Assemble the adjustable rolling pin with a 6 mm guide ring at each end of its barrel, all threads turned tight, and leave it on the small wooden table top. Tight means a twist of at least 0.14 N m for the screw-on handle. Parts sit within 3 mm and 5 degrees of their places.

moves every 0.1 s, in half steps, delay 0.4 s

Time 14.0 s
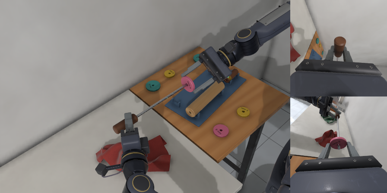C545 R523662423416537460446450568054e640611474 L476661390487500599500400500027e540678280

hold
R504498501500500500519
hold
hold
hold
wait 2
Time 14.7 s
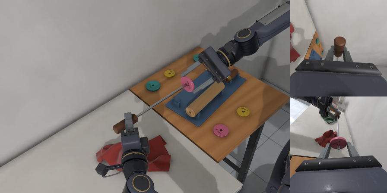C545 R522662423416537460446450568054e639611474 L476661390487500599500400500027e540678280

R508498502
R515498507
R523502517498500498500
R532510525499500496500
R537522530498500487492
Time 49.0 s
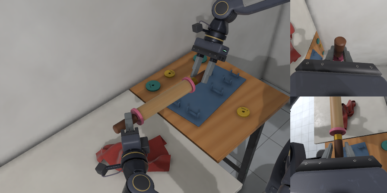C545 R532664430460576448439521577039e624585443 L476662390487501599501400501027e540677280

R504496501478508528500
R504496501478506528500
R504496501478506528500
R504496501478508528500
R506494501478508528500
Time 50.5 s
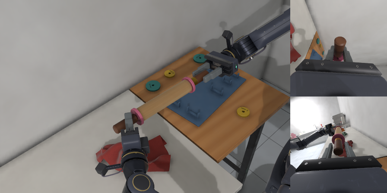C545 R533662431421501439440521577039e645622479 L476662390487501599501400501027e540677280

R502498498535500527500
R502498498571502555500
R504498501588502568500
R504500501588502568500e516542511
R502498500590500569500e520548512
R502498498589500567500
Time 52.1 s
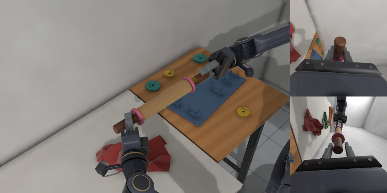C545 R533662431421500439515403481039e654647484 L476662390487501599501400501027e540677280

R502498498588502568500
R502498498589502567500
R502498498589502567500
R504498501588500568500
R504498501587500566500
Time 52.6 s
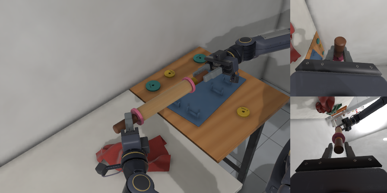C545 R533662431421499438559469425039e656659483 L476662390487501599501400501027e540677280

R504498501583502563500
R502498498553502541500
hold
hold
R504498499500500500480
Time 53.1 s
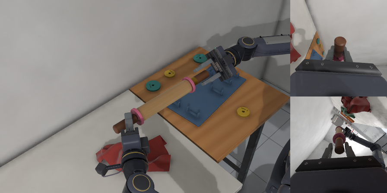C545 R533662431421499439543571444039e656670480 L476662390487501599501400501027e540677280

hold
hold
hold
R502498500
hold
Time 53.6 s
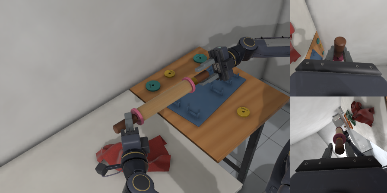C545 R533662431421499439528589463039e656673479 L476662390487501599501400501027e540677280

R502498500493500496500
R502498500463500472500
R502498498429500447500
R504496499411498433500
R504496499408498431500
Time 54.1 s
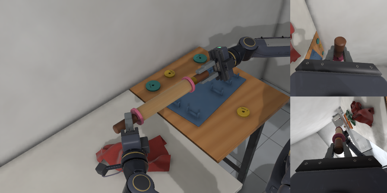C545 R533662431421500439528589463027e656673479 L476662390487501599500400501027e540677280

R502498500408500431500e497448514
R502498500408500431500
R502498500408498429500
R502498498410498431500
R504498499410500431500
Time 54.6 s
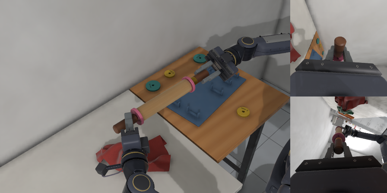C545 R533662431421499439557535426027e656665481 L476661390487501599500400501027e540677280

R504498499408500429500
R502498498408498431500
R502498500408498431500
R502496498410498431500
R504496499410498431500
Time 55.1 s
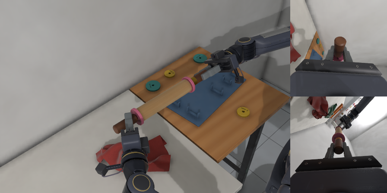C545 R533662431421499439547436439027e655653484 L476662390487501599500400501027e540677280

R504498499408500431500
R504498499410500431500
R502498500408498431500
R502498500410498431500
R502498500408500431500
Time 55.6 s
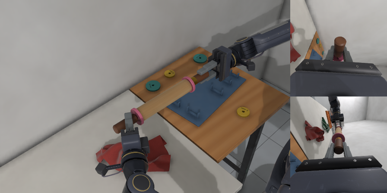C545 R533662431421500439490401514027e652640484 L476661390487500599500400500027e540677280

R504498499408500431500
R504498499408500431500
R502498500408500431500
R502498500408500429500
R504498501408500429500
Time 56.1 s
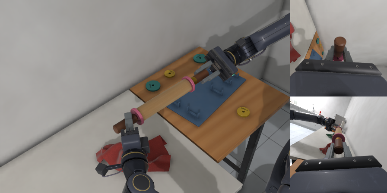C545 R533662431421500438445455570027e648628482 L476661390487500599500400500027e540677280

R504498499408500431500
R504498501408500431500
R502498500410498431500
R502498500410498431500
R504498499408500431500
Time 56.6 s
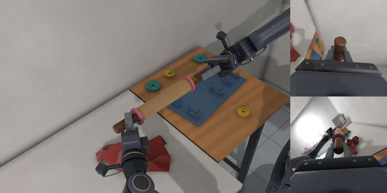C545 R533662431421500439452562562027e643619478 L476662390487500599500400500027e540677280

R504498499413500434500
R504498501445500459500
hold
R504498501
R504498501500500500500
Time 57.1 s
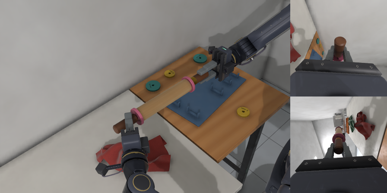C545 R533662431421499439502600496027e639613474 L476662390487501599500400501027e540677280

hold
hold
R504498499500500502513
hold
hold
R504496501500500500500
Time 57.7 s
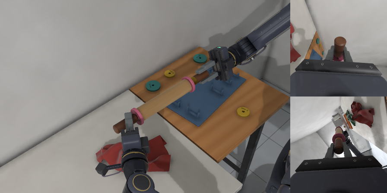C545 R533662431421500439527590465027e638611473 L476662390487501599500400501027e540677280

R502498500505500505500
R502498498537500528500
R502498498571500553500
R504498499588502568500e517524516
R504500501592502571500
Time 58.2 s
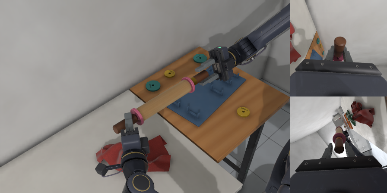C545 R533662431421499439526590465040e638611473 L476662390487501599501400501027e540677280

R504500501590500571500
R502498498592500571500
R502498498594502572500
R504498499594502572500
R504498501594502572500
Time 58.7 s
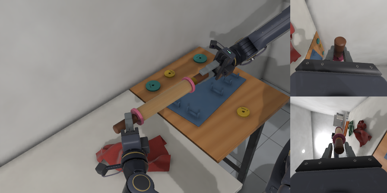C545 R533662431421499439483596521040e641615476 L476662390487501599501400501027e540677280

R502498500590500569500
R502498498592500571500
R504498501592500571500e520544514
R504498499590502569500
R504498501592502571500
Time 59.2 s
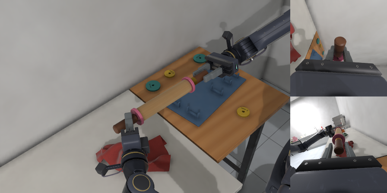C545 R533662431421499439440515578040e645622479 L476662390487501599501400501027e540677280

R502498498594500572500
R502500500592500569500
R502498498592500571500
R504498501592502571500
R504498499592502571500
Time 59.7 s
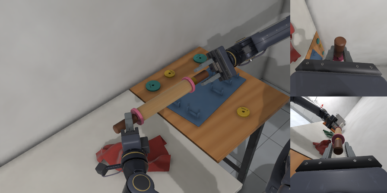C545 R533662431421499439462422550040e650633483 L476662390487501599501400501027e540677280

R504498499590502569500
R502498498592500571500
R502498500592500569500
R504498501592502569500
R504498499592502571500
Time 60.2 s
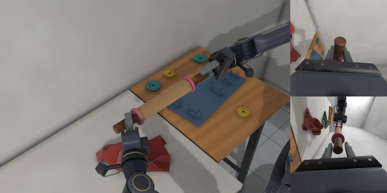C545 R533662431421499439523407472040e654645484 L476662390487501599501400501027e540677280

R504498499590500571500
R502498500590500569500
R502498500592502569500
R502498498590502569500
R504498499590502569500
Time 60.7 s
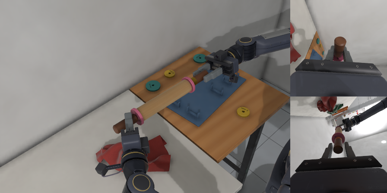C545 R533662431421499439561484422040e656657483 L476662390487501599501400501027e540677280

R504498501587500566500
R502498500555500541500
R502500498521500516500
hold
R504498499498500500480
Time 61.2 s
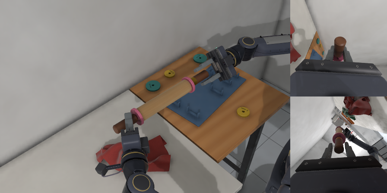C545 R533662431421500439539577449040e656669480 L476662390487501599501400501027e540677280

hold
hold
hold
hold
hold
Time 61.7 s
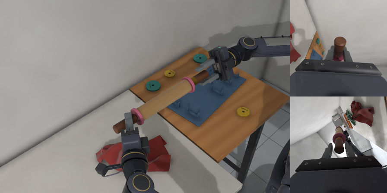C545 R533662431421500439528589463040e656672479 L476662390487501599501400501027e540677280

R502498500495500497492
R502498500463500472500
R502498498429500447500
R502498498413500434500
R502498498410500431500
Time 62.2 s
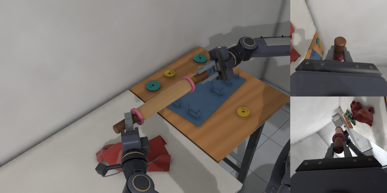C545 R533662431421500439528588463027e656672479 L476662390487501599500400501027e540677280

R502498500410500431500
R502498500410500431500
R502498500408500431500
R502498498410500431500 L504496499502500498500
R502498498410500431500e493452505
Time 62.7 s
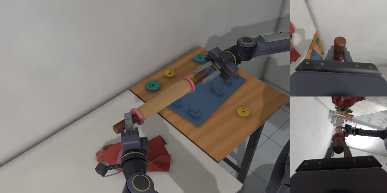C545 R533662431421500439558534426027e656664482 L476662390487501599500400501027e540677280

R502498498408500431500
R502498500408500431500 L502496500
R502498500408498431500
R502496498408498431500
R504496499410498431500
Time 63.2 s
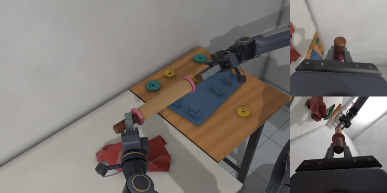C545 R533662431421499439543429445027e655652484 L476661390487501599500400501027e540677280

R504496499408498429500
R502498498408500431500
R502498498408500431500
R504498499410500431500
R504498501410498431500
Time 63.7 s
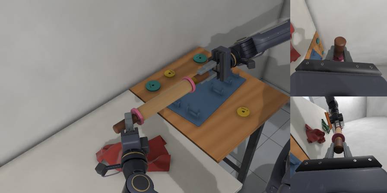C545 R533662431421500439484404521027e652640484 L476661390488500599500400500027e540677280

R502498500406500430500
R502498500410500431500
R504496499408500431500
R504498499408500431500
R502498500410500431500
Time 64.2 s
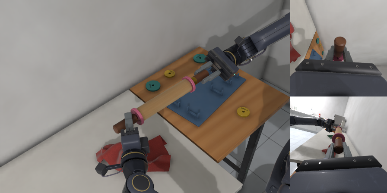C545 R533662431421500439441474576027e648628482 L476661390487500599500400500027e540677280

R502498500410498431500
R504498501410498431500
R504498499410500431500
R504498499408500431500
R502498500408500431500
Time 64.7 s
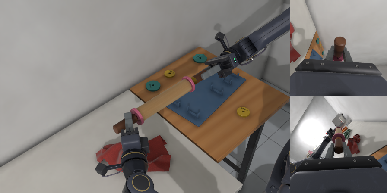C545 R533662431421499439456571556027e643618478 L476661390487500599500400500027e540677280

R504498501411500433513
R504498501445500459500
hold
hold
hold
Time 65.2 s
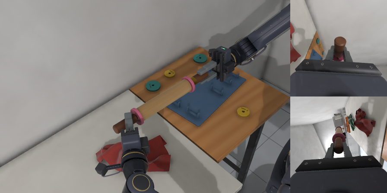C545 R533662431421499439514597480027e639612474 L476662390487501599500400501027e540677280

hold
R502498498537500528500
R502498498573500555500
R502498500590500569500
R504498501590500571500
R504498499590500571500e517530516
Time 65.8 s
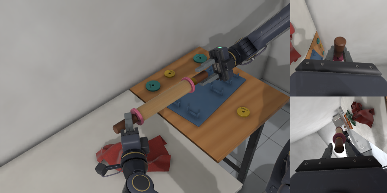C545 R533662431421499439526590465040e638611473 L476662390487501599501400501027e540677280

R504500501592502571500
R502498498594502572500
R502496498594502572500
R504498499590500569500
R504498501592500571500
